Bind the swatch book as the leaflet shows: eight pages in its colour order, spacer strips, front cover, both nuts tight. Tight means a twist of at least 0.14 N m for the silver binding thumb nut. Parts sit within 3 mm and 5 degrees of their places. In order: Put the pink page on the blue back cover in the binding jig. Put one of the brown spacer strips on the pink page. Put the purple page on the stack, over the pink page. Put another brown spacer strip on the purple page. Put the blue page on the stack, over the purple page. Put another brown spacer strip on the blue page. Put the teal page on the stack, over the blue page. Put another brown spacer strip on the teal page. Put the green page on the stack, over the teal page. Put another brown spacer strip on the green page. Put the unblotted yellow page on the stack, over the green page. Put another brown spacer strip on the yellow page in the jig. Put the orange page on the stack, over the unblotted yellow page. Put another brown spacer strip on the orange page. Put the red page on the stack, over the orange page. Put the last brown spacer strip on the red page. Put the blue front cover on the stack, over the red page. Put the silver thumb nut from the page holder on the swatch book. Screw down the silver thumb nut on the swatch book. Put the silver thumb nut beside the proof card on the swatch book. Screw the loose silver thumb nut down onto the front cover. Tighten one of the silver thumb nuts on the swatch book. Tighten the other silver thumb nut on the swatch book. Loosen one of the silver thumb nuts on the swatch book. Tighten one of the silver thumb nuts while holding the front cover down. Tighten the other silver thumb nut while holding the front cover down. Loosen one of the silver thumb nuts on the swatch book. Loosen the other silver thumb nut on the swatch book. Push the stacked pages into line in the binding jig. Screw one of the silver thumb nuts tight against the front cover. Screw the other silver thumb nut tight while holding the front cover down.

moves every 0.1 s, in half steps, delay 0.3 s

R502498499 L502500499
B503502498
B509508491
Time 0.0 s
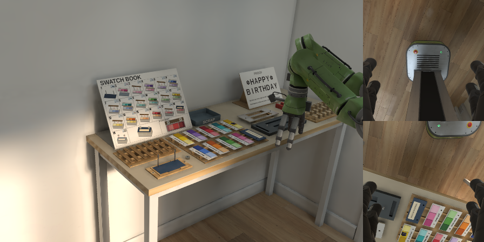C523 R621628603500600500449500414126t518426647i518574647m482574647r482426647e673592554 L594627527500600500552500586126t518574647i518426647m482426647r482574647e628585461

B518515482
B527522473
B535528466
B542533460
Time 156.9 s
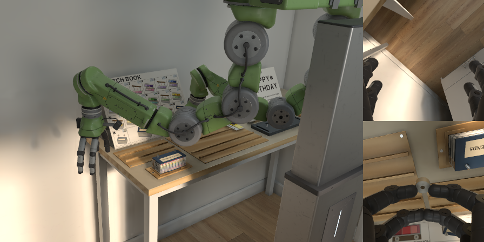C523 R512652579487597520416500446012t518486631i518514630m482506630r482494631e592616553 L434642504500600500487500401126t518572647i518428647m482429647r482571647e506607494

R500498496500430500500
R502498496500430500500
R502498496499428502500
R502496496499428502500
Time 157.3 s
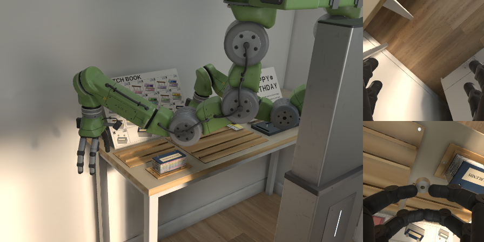C523 R512651578479597511455500411012t518486631i518514630m482506630r482494631e595617553 L434642504500600500487500401126t518572647i518428647m482429647r482571647e506607494

R502498496500430500500
R500496496500430500500
R499496497500428500500
R497496496500428500500
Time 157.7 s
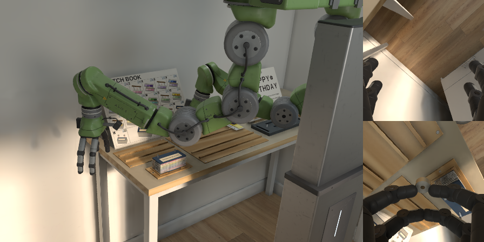C523 R511651577476597498507500400012t518486631i518514630m482506630r482494631e596616555 L434642504500600500487500401126t518572647i518428647m482429647r482571647e506607494

R500498496500428500500
R500496496502428501500
R500498496500430500500
R498498495500430500500
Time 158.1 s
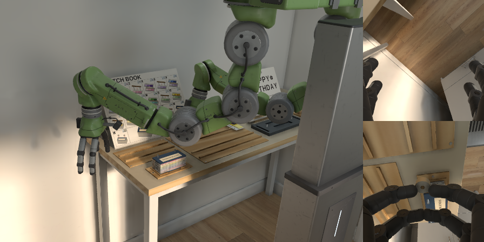C523 R511651576481597486558499418012t518486631i518514630m482506630r482494631e592613558 L434642504500600500487500401126t518572647i518428647m482429647r482571647e506607494

R498496495499428502500
R498496495499428502500
R501498494500428500500
R499496493502430501500
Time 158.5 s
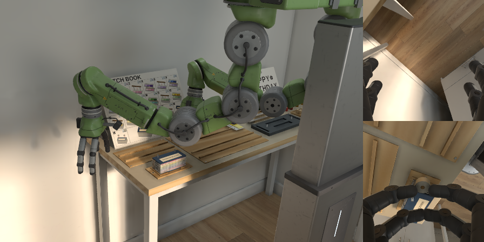C523 R510650575491597478591499459012t518485631i518514630m482506630r482494631e586608561 L434642504500600500487500401126t518572647i518428647m482429647r482571647e506607494

R498496495502430501500
R498496495500428500500
R499498493500428500500
R499496493500428500500
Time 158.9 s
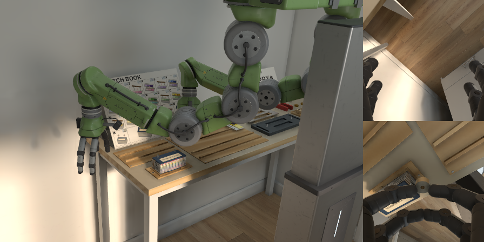C523 R510650573503597476599500512012t518485631i518514630m482506630r482494631e580601562 L434642504500600500487500401126t518572647i518428647m482429647r482571647e506607494

R499496493501428503500
R501496494501430503500
R501496494500430500500
R499496493500430500500
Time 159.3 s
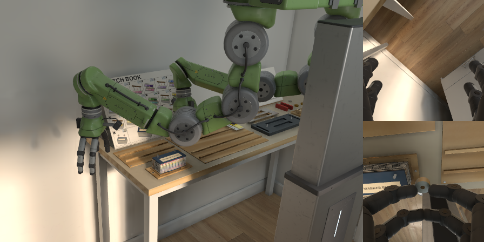C523 R509650572516597481579499562012t518485631i518514630m482506630r482494631e574594562 L434642504500600500487500401126t518572647i518428647m482429647r482571647e506607494

R499498493500432500500
R501498494500440500500
R501498494500450500500
R503508495500468500500
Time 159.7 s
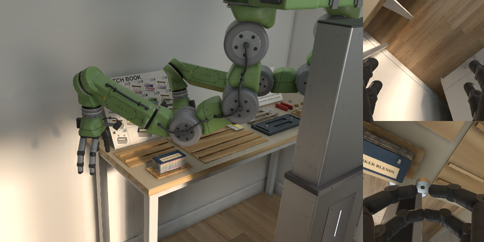C523 R509649571523597491536500593012t518485631i518514630m482506630r482494631e570588559 L434642504500600500487500401126t518572647i518428647m482429647r482571647e506607494

R502514496502482501500
R503512499
R503504499499498502500
hold
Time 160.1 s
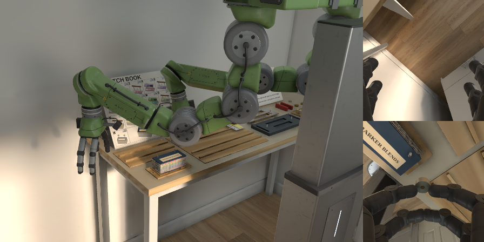C523 R509650570525597500500500600012t518485631i518514630m482506630r482494631e570586556 L434642504500600500487500401126t518572647i518428647m482429647r482571647e506607494

hold
hold
hold
R504498500
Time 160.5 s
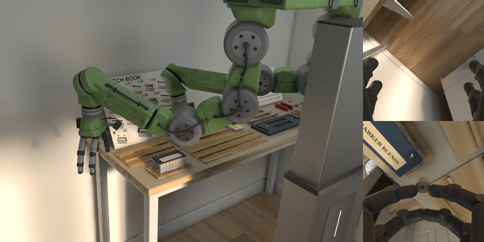C523 R509652570524597501496500600012t518485631i518514630m482506630r482494631e570587556 L434642504500600500487500401126t518572647i518428647m482429647r482571647e506607494

hold
R504498502
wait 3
B500503500
B500513500
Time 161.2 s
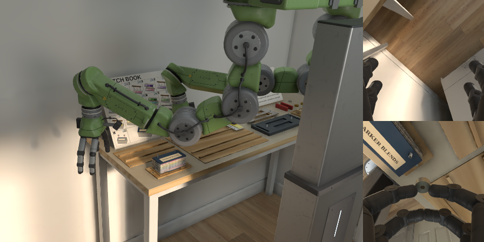C523 R509652570524597501496500600012t518485631i518514630m482506630r482494631e570587556 L434642504500600500487500401126t518572647i518428647m482429647r482571647e506607494

B499526500
R497498494501500498500 B499536499
B499542499
B498544499
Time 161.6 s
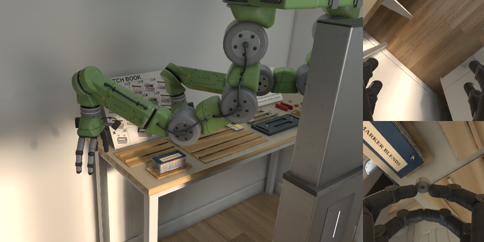C523 R507651569523597500496500600012t518485631i518514630m482506630r482494631e568587555 L432641503500600500487500401126t518572647i518428647m482429647r482571647e504607492

B498539500
B499529500
B500516500
hold
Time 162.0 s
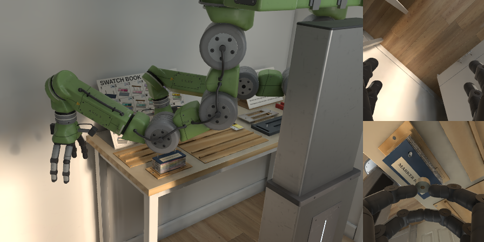C523 R491652557525597501496500600012t518485631i518514630m482506630r482494631e555587544 L416643490501600501486501401126t518572647i518428647m482429647r482571647e490607482

hold
hold
hold
hold
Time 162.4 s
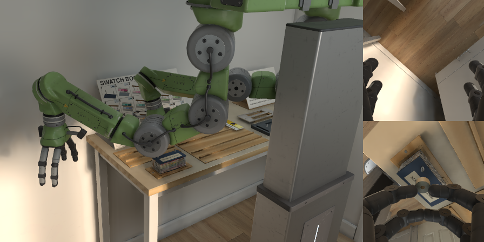C523 R487651554524597501496500600012t518485631i518514630m482506630r482494631e549587539 L412642487500600500487500401126t518572647i518428647m482429647r482571647e484606477

hold
hold
hold
hold
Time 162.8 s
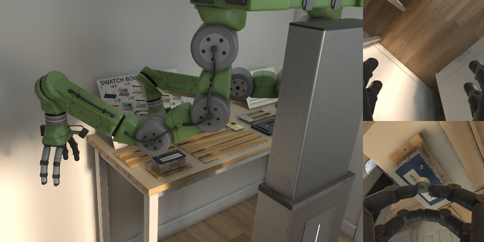C523 R487652554525597501496500600012t518485631i518514630m482506630r482494631e548587539 L412642487500600500486500401126t518572647i518428647m482429647r482571647e484607477

hold
R503508499
R502520496
R504530497
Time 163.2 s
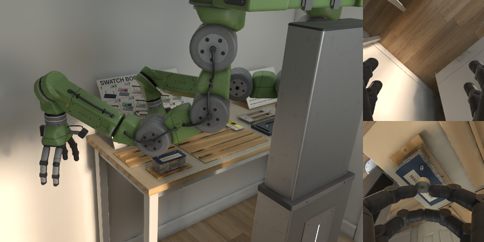C523 R488651554524597501496500600012t518485631i518514630m482506630r482494631e548587539 L412642488500600500486500401126t518572647i518428647m482429647r482571647e484607477

R504534500
R504530500
R504520500
R503508499
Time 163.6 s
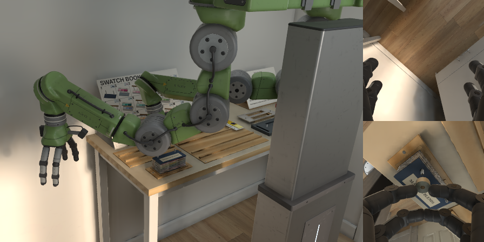C523 R488657553525597501496500600012t518485631i518514630m482506630r482494631e548589539 L412642487500600500486500401126t518572647i518428647m482429647r482571647e484607477

R503502499
hold
hold
R500498500
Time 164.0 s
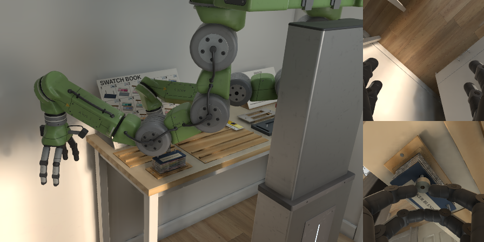C523 R488660554525597501497500600012t518485631i518514630m482506630r482494631e548591539 L412642488500600500486500401126t518572647i518428647m482429647r482571647e484607477

R498498499
hold
hold
hold
hold
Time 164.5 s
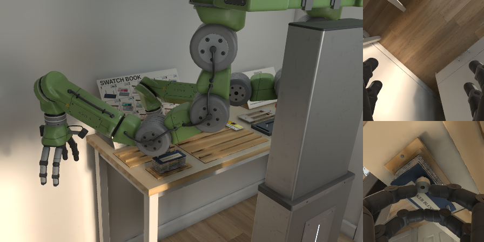C523 R487660554524597501496500600012t518485631i518514630m482506630r482494631e548591539 L412642488500600500486500401126t518572647i518428647m482429647r482571647e484607477

hold
R503502499
R503506499
R503506499
R503506499
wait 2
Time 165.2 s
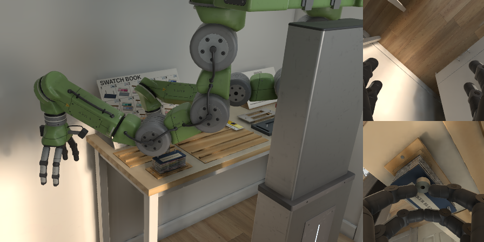C523 R487661553525597501496500600012t518485631i518514630m482506630r482494631e548591539 L412642488500600500486500401126t518572647i518428647m482429647r482571647e484607477

hold
R503502499m500492496
R503506499499502502500t500506497r500508496
R504504497499512502500i500492497
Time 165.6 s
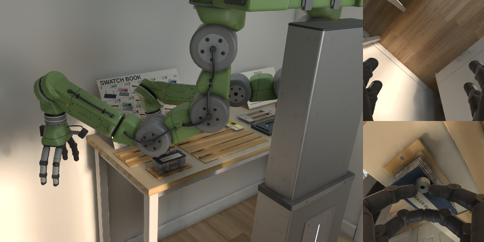C523 R487662553524597501496500600012t518485631i518514630m482506630r482494631e548592539 L412642488500600500486500401126t518572647i518428647m482429647r482571647e484607477

R504500497500524500500i500492497
R503500495500536500500
R501502494500546500500
R500502491500554500500
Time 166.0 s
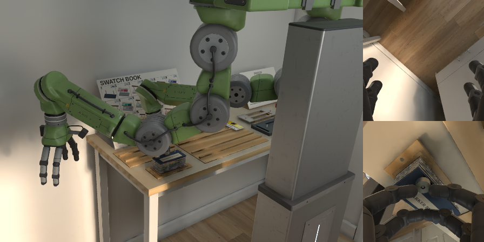C523 R487663553524597499503500600012t518486631i518514631m482506631r482494631e548593540 L412642487500600500486500401126t518572647i518428647m482429647r482571647e484607477

R500502491500558500500
R499502493500562500500
R498502492500566500500
R498502492503570504500
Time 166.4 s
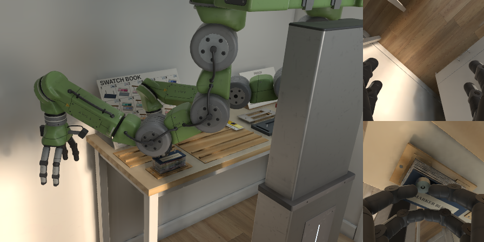C523 R487663551522597491538500593012t518486631i518514631m482506631r482494631e548594541 L412642487500600500486500401126t518572647i518428647m482429647r482571647e484607477

R495502493504572505500
R494502494507576504500
R494502494507580504500
R493504496508582502500
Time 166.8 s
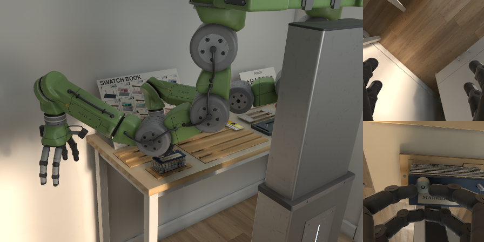C523 R485663549513598483578500563012t518486631i518514631m482506631r482494631e551599542 L412642487500600500486500401126t518572647i518428647m482429647r482571647e484607477

R491504500509582500500
R490504501509578500500
R492504502509578500500
R492504507508590498500
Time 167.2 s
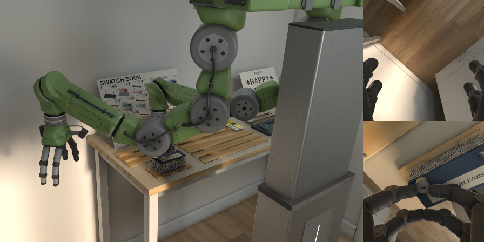C523 R482663548502599485600500509012t518486631i518514631m482506631r482494631e556605540 L412642487500600500486500401126t518572647i518428647m482429647r482571647e484607477

R490504510507604495500
R491502513505612496500
R494502515503614499500
R498502517500612500500
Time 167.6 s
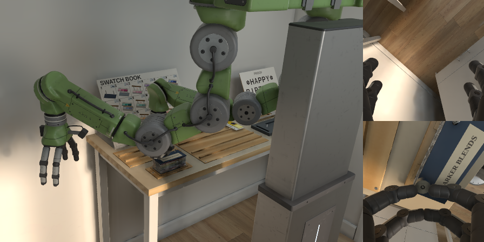C523 R479664549495600492585500447012t518486631i518514631m482506631r482494631e558608539 L412642487500600500486500401126t518572647i518428647m482429647r482571647e484607477

R502502517500612500500
R507502517500612500500
R509502516500614500500
R514502517500614500500
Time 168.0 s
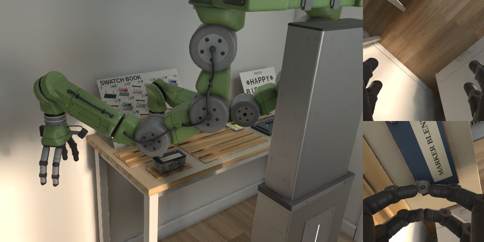C523 R477664552493600498517500402012t518486631i518514631m482506631r482494631e557609538 L412642488500600500486500401126t518572647i518428647m482429647r482571647e484607477

R516502513500612500500
R519502510500612500500
R520502509500612500500
R521502502500612500500
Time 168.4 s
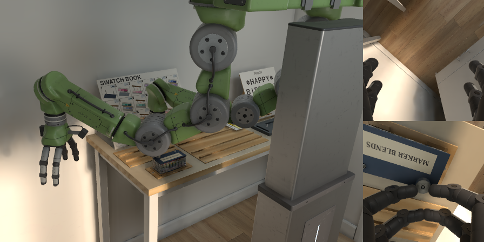C523 R478664556494600504438500422012t518486631i518514631m482506631r482494631e557610539 L412642488500600500486500401126t518572647i518428647m482429647r482571647e484607477

R521502500500610500500
R518502496500598500500
R516502495501582498500t500504498i500494497m500494497r500506497
R512502495499562497500t500501499i500498499m500498499r500502499
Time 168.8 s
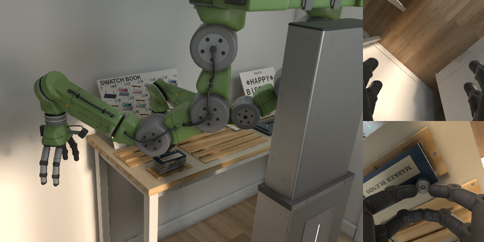C523 R482664558499600507400499494012t518486631i518514631m482506631r482494631e558611539 L412642488500600500486500401126t518572647i518428647m482429647r482571647e484607477

R507502495500544500500t500499500i500501500m500501500r500499500
R505502496500524500500t500499500m500501500r500499500
Rt500498500i500503500m500502499r500498499
R503500499500502500500t500497500i500504500m500502499r500498499
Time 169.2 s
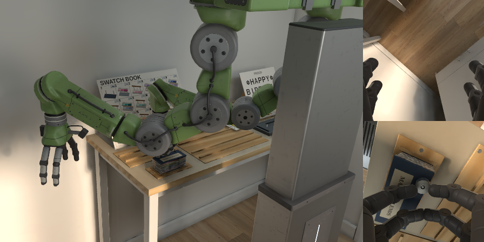C523 R484664558503600506412500548013t518485631i518514631m482506631r482494631e557612539 L412642487500600500486500401126t518572647i518428647m482429647r482571647e484607477

Rt500495500i500505500m500504499r500496499
R503498499t500497500i500503500m500504500r500496500
R503498499500496500500t500501500i500500501m500507500r500493500
R503492499500486500500t500503500i500497500
